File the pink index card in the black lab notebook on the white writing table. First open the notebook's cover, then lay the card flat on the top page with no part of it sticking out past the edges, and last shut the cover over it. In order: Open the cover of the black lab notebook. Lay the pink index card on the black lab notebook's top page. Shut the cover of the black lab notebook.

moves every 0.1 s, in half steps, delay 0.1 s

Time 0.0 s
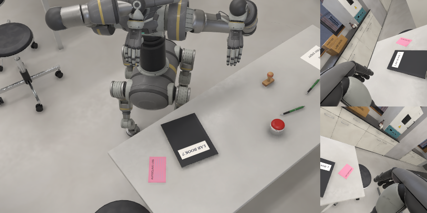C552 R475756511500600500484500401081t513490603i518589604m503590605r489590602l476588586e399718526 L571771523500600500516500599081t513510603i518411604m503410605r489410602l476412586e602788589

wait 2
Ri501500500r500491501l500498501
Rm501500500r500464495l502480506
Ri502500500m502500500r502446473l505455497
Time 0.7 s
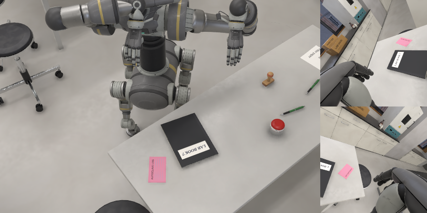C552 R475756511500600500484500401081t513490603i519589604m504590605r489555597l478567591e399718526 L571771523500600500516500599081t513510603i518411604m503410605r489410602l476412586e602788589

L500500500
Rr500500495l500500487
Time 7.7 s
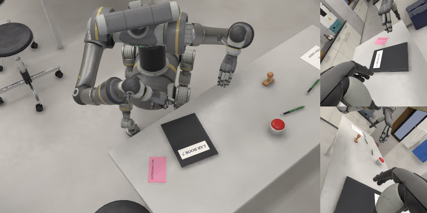C552 R498814489517599501598483504081t513489603i520589604m505590605r491533556l482533550e406814510 L566800518503600506548494588081t513510603i518411604m503410605r489410602l476412586e596807590

R508532489499478497500 L481548480505536496500
R510530490499478497500 L481544480505536496500
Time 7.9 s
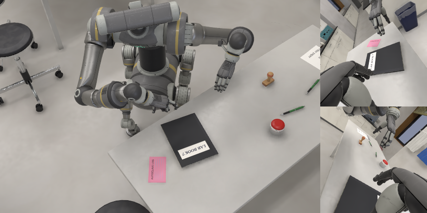C552 R499818488518598503598482512081t513489603i520589604m505590605r491533556l482533550e407816510 L564806516505600507559492581081t513510603i518411604m503410605r489410602l476412586e596807590

R510530490501478498500 L483542481505536496500
R512534491501480498500 L483540481504536497500
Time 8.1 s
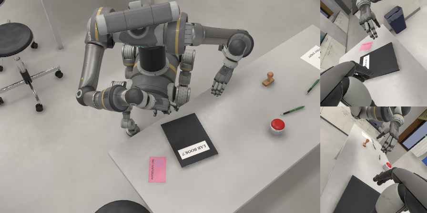C552 R500821487518598504596481520081t513489603i520589604m505590605r491533556l482533550e409817511 L562811514508599508569489572081t513510603i518411604m503410605r489410602l476412586e597806588

R511540492501482498500 L481538480502536496500
R510544494500484500500 L481542480503536495500
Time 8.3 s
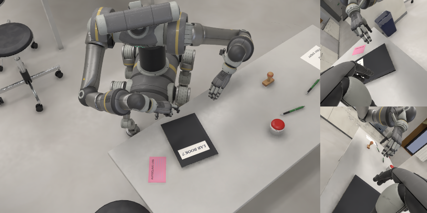C552 R502826486519598506594480529081t513489603i520589604m505590605r491533556l482533550e412818511 L560816511510599508580487558081t513510603i518411604m503410605r489410602l476412586e598804585

R511544497500488500500 L481550480503534495500e508494473
R510544499500492500500 L482562483502530496500
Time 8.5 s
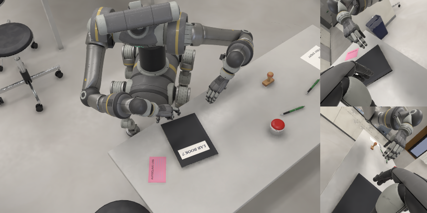C552 R503831485518598507592480533081t513489603i520589604m505590605r491533556l482533550e414820511 L558822509514599508587484547081t513510603i518411604m503410605r489410602l476412586e599803582

R507542499 L483570486502526496500
R506540501 L487572491501516498500
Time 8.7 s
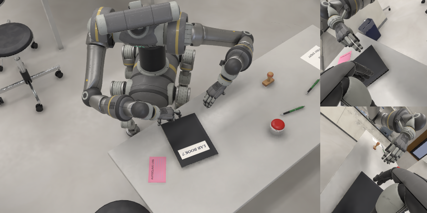C552 R504836485518598508592480535081t513489603i520589604m505590605r491533556l482533550e415822512 L556829507516599507591483538081t513510603i518411604m503410605r489410602l476412586e600803580

R506538501 L491570495
R506536501 L494564499498500499500
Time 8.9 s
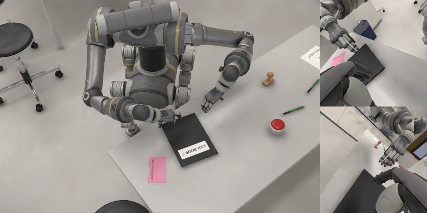C552 R504839485518598508592480535081t513489603i520589604m505590605r491533556l482533550e415823513 L556835507516598507592483536081t513510603i518411604m503410605r489410602l476412586e600803580

R505534503 L496556498
R504520502 L498534499500500500500
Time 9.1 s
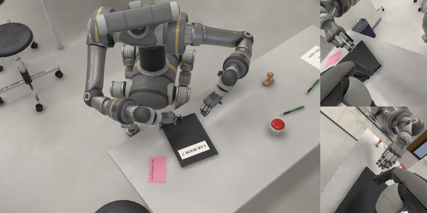C552 R505844486518598508592480535081t513489603i520589604m505590605r491533556l482533550e416825515 L555843506517598506592482536081t513510603i518411604m503410605r489410602l476412586e599804581

hold
hold
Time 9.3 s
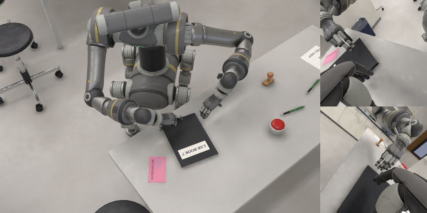C552 R505844486518598508592480535081t513489603i520589604m505590605r491533556l482533550e416825515 L555845506516598507592482536081t513510603i518411604m503410605r489410602l476412586e599804581

R500500500500498500500
hold
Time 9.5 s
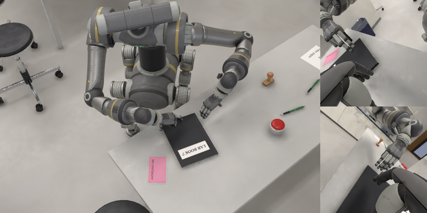C552 R505844486518598508591480535081t513489603i520589604m505590605r491533556l482533550e416825515 L555845506516598506592482536081t513510603i518411604m503410605r489410602l476412586e599804581

hold
hold
R497504501 L497504501
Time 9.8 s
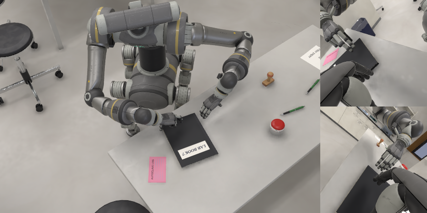C552 R505844486518598508591480536081t513489603i520589604m505590605r491533556l482533550e416825515 L555845506516598506592482536081t513510603i518411604m503410605r489410602l476412586e599804581

R495506502 L495508502
R492508502501500498500 L493510501
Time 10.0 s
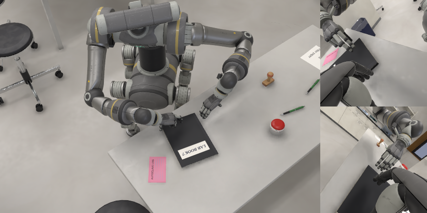C552 R505845486518598508591480536081t513489603i520589604m505590605r491533556l482533550e416825515 L555845507516598506592482536081t513510603i518411604m503410605r489410602l476412586e599804581

R494508503 L493508501
R495510502 L495510502
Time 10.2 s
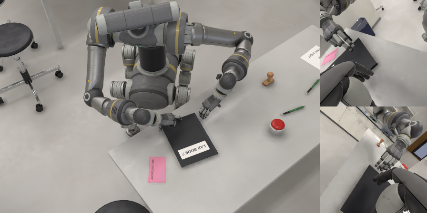C552 R504846486519598508591479536081t513489603i520589604m505590605r491533556l482533550e415826516 L554846507516598506592482536081t513510603i518411604m503410605r489410602l476412586e599804581

R498510499 L499512502
R500512500 L502512501
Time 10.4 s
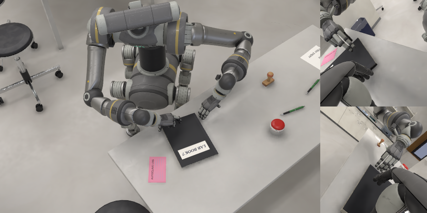C552 R504847486519598508591480536081t513489603i520589604m505590605r491533556l482533550e415827516 L553847507516598506592482536081t513510603i518411604m503410605r489410602l476412586e599804581

R500512500 L500512500
R500512500 L500512500
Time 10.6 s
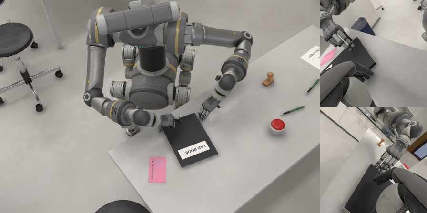C552 R504848486519598508591480536081t513489603i520589604m505590605r491533556l482533550e415827517 L553849507516598506592483536081t513510603i518411604m503411605r489410602l476412586e599804581

R500500500 L500500500
hold
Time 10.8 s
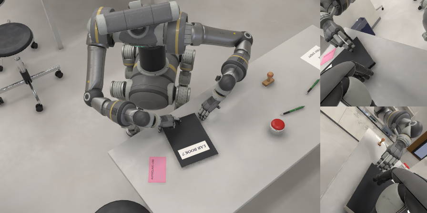C552 R504849486519598508591480536081t513489603i520589604m505590605r491533556l482533550e415827517 L553849507516599506592483536081t513510603i518411604m503411605r489410602l476412586e599804581

hold
hold
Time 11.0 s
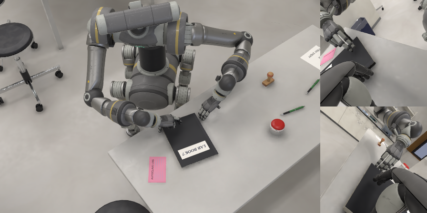C552 R504848486519598508591480536081t513489603i520589604m505590605r491533556l482533550e415827517 L553849507516598506592483536081t513510603i518411604m503410605r489410602l476412586e599804581

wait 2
R506502501498500499500 L495500497
R512502502497502501500 L489498494
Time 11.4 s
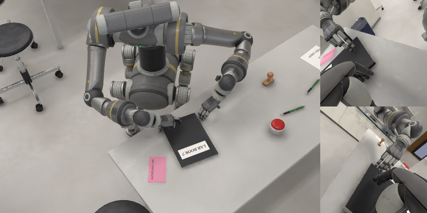C552 R504848486519598508591480536081t513489603i520589604m505590605r491533556l482533550e415827517 L553849507516598506592483536081t513510603i518411604m503411605r489410602l476412586e599804581

R515502506 L489498494
R515500506 L490500497
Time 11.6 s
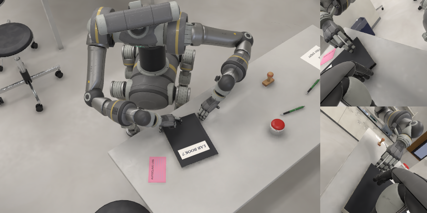C552 R505849486519598507591480535081t513489603i520589604m505590605r491533556l482533550e416828517 L552849506516598506592482536081t513510603i518411604m503410605r489410602l476412586e599804580

R513500505 L494500499
R510500503 L496500498
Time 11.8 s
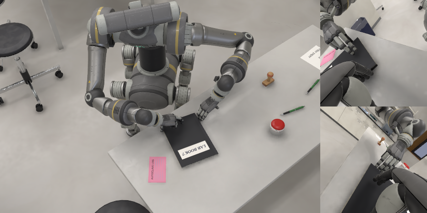C552 R507849487518598507592480535081t513488603i520589604m505590605r491533556l482533550e417828516 L551849506516598506592482536081t513510603i518411604m503412605r489410602l476412586e600804579

Rt500503501
R504498502
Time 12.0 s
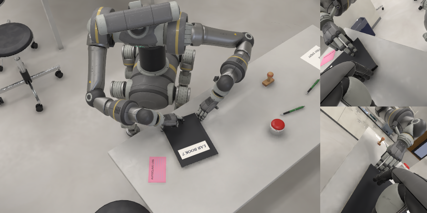C552 R508848487518598507592480535081t513485602i520589604m505590605r491533556l482533550e417828516 L551848506516598506592482536081t513510603i518411604m503413606r490411602l476412586e600803579

R502492501502498496500t500506502 Lm500496499
R500482500503498490500t500507502
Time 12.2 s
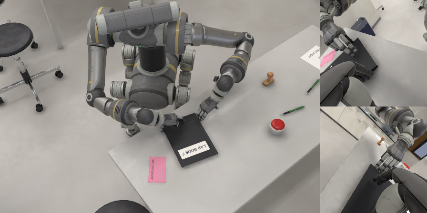C552 R508848488519598507591480535081t513485602i520589604m505590605r491533556l482533550e417828516 L551848506516598506592483536081t513510603i518411604m503413606r490411602l476412586e600804579

R498474499507500483500t500508503 Lm500495499
R498468499508500477500t500509503 Lr500499500
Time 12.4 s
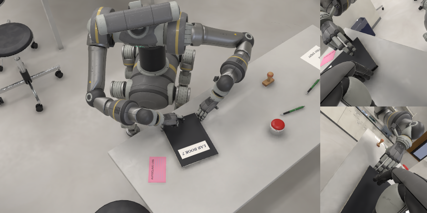C552 R508847487521597508591477536081t513485602i520589604m505590605r491533556l482533550e417828517 L551848506516598506592483536081t513510603i518411604m503413606r490411602l476412586e600804579

R500462500512500470500 Lm500494499
R500456500512500466500t499510503
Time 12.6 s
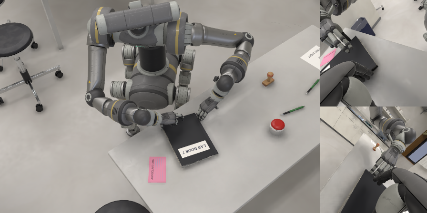C552 R508842487531594512588466534081t513485602i520589604m505590605r491533556l482533550e416830519 L551848506516598506592483536081t513510603i518411604m503413606r490411602l476412586e600804579

R502450501512500466500t499511504 Lr500498499
R507448504513500468500t499512504 L498496499m500493499
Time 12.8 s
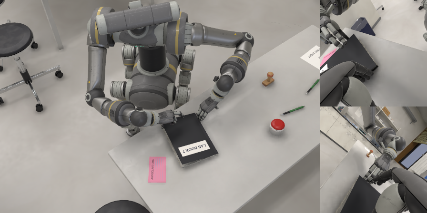C552 R508837487543589516583454532081t513485602i520589604m505590605r491533556l482533550e416832520 L551848506516598506592482536081t513510603i518411604m503413606r490411603l476412586e600804579

R513452505510500474500t500513504 L499466497
R517458507507498479500t500513504 L497434489501500498500
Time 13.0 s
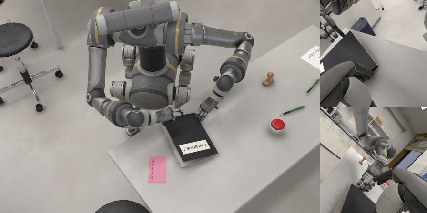C552 R508833487550584519579446530081t512486602i520589604m505590605r491533556l482533550e416833521 L551848506516598506592482536081t513510603i518411604m503413606r490411602l476412586e600804579

R515468506506498485500 L490426460501500494500m500497499r500501500
R511478504504500493500t500501500 L480436432502500492500t500499500m500503500
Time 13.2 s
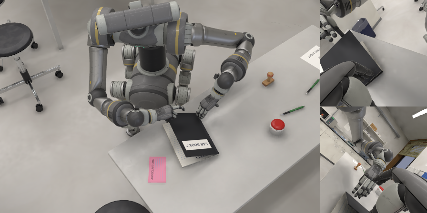C552 R510828488556580521574440529081t513496605i520589604m505590605r491533556l482533550e418833521 L551841505517598506592482536081t513510603i518411604m503407605r490409602l476412586e600802577

Rt500497499 L474448415505500491500m500505500
R502496501501500498500t500495499 L474452410506500489500i500501500r500501500l500501500
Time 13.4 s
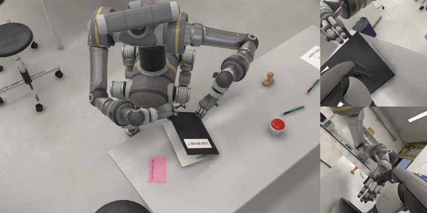C552 R512825489559578523572437528079t513498606i520589604m505590605r491533556l482533550e419834521 L549834497520598507591479536081t513510603i518411604m503407605r490410602l476412586e603796566

Rt500494498 L472452409504500489500
Rt500495499 L472454409504500489500m500501500r500501500
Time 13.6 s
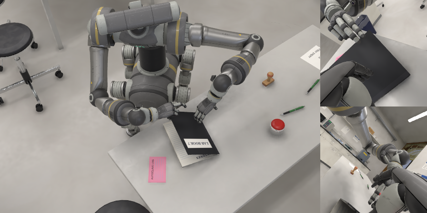C552 R512825489559577523572436528081t513494605i520589604m505590605r491533556l482533550e420834521 L546828485525596510590473535081t513509603i518412604m503411605r490411602l477413586e603776546

Rt500497499 L474454410504500489500e457396399
L471456411504500489500t500499501i500501501m500502501r500502500l500501501e446414407
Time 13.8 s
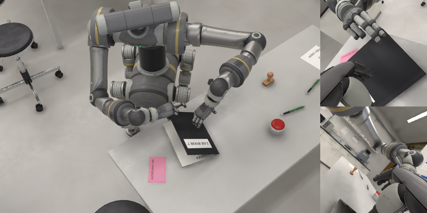C552 R512825489559577523572436528081t513491603i520589604m505590605r491533556l482533550e420834521 L543822476529595512588468534081t513509603i518412604m503411605r490411602l477413586e598764535

L454464418504500489500l500500501
L436474426503500486500t500498501i500502501m500503500r500502500l500501501
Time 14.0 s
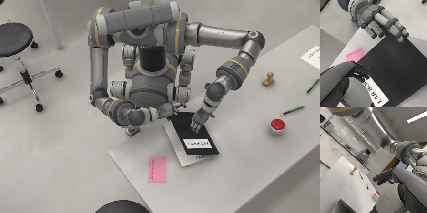C552 R512825489559577523572436528081t513490603i520589604m505590605r491533556l482533550e420834521 L539818466533593514587464534081t513509604i518412605m504412605r490412602l476413586e591756524

L418488441504500484500m500502500
L409504454506500485500t500497501i500502501m500501500r500503500
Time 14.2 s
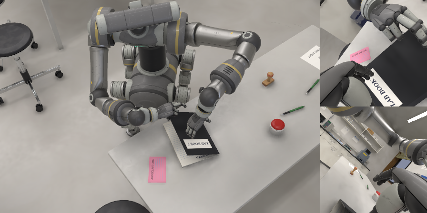C552 R512825489559577523572436528081t512489603i520589604m505590605r491533556l482533550e420834521 L532815459538591515585459533081t513508604i518413605m504414605r490413602l477414587e581749514

L415524464505500487500i500501500l500501501
L432546474502500488500t500489502i500504501m500503500r500503500l500502501
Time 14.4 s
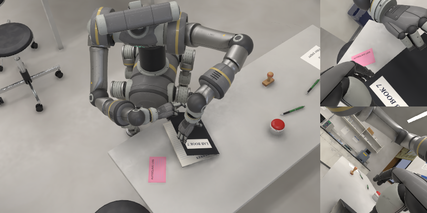C552 R512825489559577523572436528081t512489603i520589604m505590605r491533556l482533550e420834521 L522816454543588518582453532080t513507604i518415605m504414605r490415602l477415587e571747506

L468564487503500490500t500499500i500499500m500501500
L506568501501500494500t500498500i500502500m500504500r500502500l500502501
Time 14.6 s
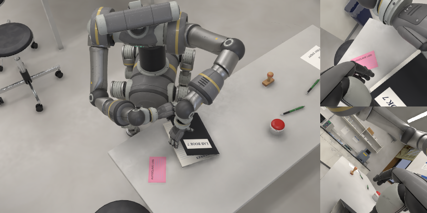C552 R512825489559577523572436528081t512489603i520589604m505590605r491533556l482533550e420834521 L515822452548586519580449531073t513502606i518416606m504415605r490416602l477416588e565748501

L536542513499500497500t500495501i500504501
L547510519t500477501i500513502m500507500
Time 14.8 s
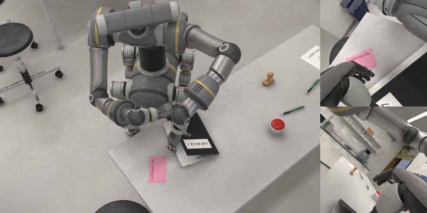C552 R512825489559577523572436528081t513489603i520589604m505590605r491533556l482533550e419834521 L518829452549585519579447531073t513502605i518417606m504417605r490417602l477417589e566750501

L532496513500500500500t500501499i500500499m500501500
Lt500498500i500501500m500502500
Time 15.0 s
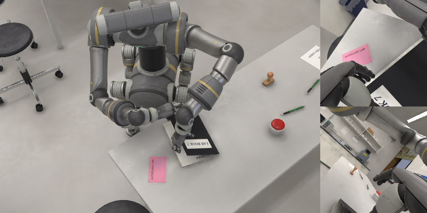C552 R512825489559577523572436528081t512489603i520589604m505590605r491533556l482533550e419834521 L522829454549585519579447531056t513491607i518423607m504420605r490418602l477418589e570750504

L500502500t501485498i500508500m500506500
Lt500508499i500498499m500499500
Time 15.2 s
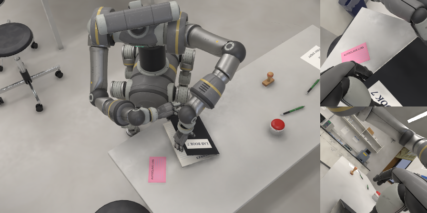C552 R512825489559577523572436528081t513489603i520589604m505590605r491533556l482533550e420834521 L523829454549585519579447531062t513495606i518421606m504420605r490418602l477418589e570750504

Lt500511498
hold
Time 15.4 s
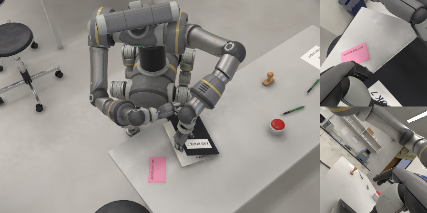C552 R512825489559577523572436528081t512489603i520589604m505590605r491533556l482533550e420834521 L523829455549585519579447531054t513490606i518425606m504422605r490418602l477418589e570750504

R487498495 L504492500t500506499i500498500m500499500r500502500l500501501
R466492488 L511480504
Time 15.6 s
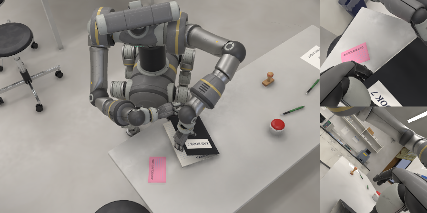C552 R512825489559577523572436528081t512489603i520589604m505590605r491533556l482533550e420834521 L523829455549585519579447531068t513500605i518420605m504420605r490418602l477418589e570750504

R445480479 L518468508r500503500
R430466473e457478488 L522462510t500489501i500506501m500503500l500501500
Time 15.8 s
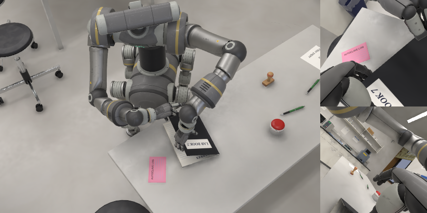C552 R507824487559577523572436528081t512489603i520589604m505590605r491533556l482533550e416833521 L525826455549585519579447531069t513501605i518420606m504420605r490419602l477420590e572749506

R423464465499504502500t500501500i500499500m500499500 L530454512501500503500t501476500i500512501m500506500r500504500l500502501
R421474452498514504500 L541444516500502504500t502460494i499521499m500511499l500503501
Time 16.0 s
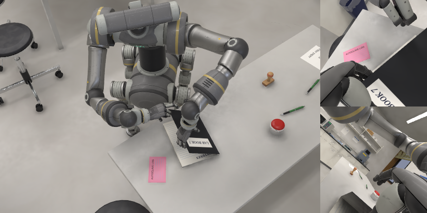C552 R499820484559577522572436528081t512489603i520589604m505590605r491533556l482533550e410830519 L527822456549585519579447531062t513497605i518423606m504421605r490421602l477421590e575748509

R439490448500524504500t500503501i500498501m500497500 L555444521497500510500t502466492i499518498m500510499r500505500l499503501
R468502450500532504500 L560458524493500517500t499513499i500497499m500503500r500505500l499504501
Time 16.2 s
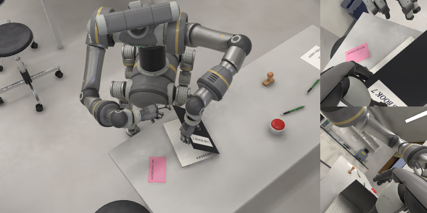C552 R491817478560578518575438523081t513490603i520588604m505589605r491533556l482533550e406828520 L532816458547586518581450531028t514472604i517436606m504428605r490423602l477423591e581748515

R493508455499536506500t500504501i500497501m500497500 L568472526492500523500t498522503i501494500m500503501r500509500l500507501
R503510456499536506500t500505501i500496501 L576482528489500528500t498526504i501491500m500499501r500504500l500503500
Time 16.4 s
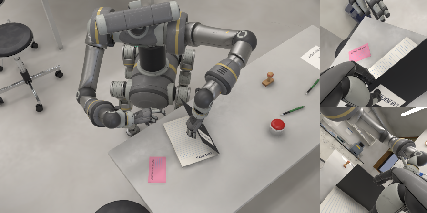C552 R489818474560579513577439516081t512492604i520588605m505587605r491533556l482533550e405829520 L537812460542589516583455532018t514466601i517439605m504431605r490426602l477425591e585749519

R503512456499536506500t500518503i500489502m500491501r500501498l501500498 L578490529486500533500t499506500i500502499m500505500r500506500l500506500
R503514458499536506500t500501500i500499500m500497500r500501500l501500500 L578502532488500534500t500502500i500501500m500502500r500501500l500501500
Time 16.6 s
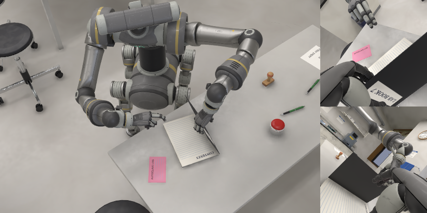C552 R489819468559581502581441503077t513496605i520584606m505586605r491533556l482533550e403829521 L547810464530595511588468535045t512489605i518431605m504431606r490431602l477429592e597761534

R504512459501536507500t500500499i500499500m500499500 L577516526488500534500t500497500i500503500m500504500r500503500l500502500
R505512457501536507500t501508500i500498500m500496500r500500499l500500499 L575530521488500534500t501494500i500502500m500501500r500502500l500502500
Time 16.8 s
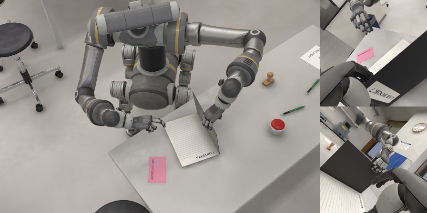C552 R489821463557582494582443492067t512502606i520580606m505581606r492534555l482533550e402829521 L555811467517598506592482536042t512488605i517433605m504433605r490432602l477431592e602772543

R505512457502536505500t500496499i500502499m500499500r500500501l499500500 L572538519489500533500t501482497i500508499m500504499r500505500l500505500
R505512457502536505500t500499499i500499499m500497500l500500501e499496497 L568536521488500530500t500499500i500502500m500503500r499502500l500502500
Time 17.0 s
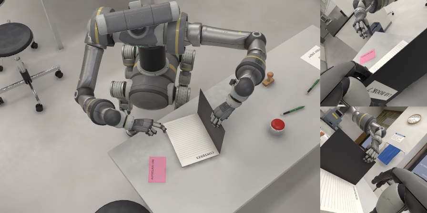C552 R490822458553584487581445480064t513504606i520580606m505580606r492534555l482533549e403829521 L562815469504600502593496536038t513485605i518435605m504434605r490434602l477432592e603781550

R505510457502536505500t500497499i500499499m500498500r500500501l500500501 L563536523489500528500t500499500i500504500m500505500r499504500l500504500
R503510456502536505500i500496500 L561542522490500526500i500502500m500504500r500504500l500504500e498550545
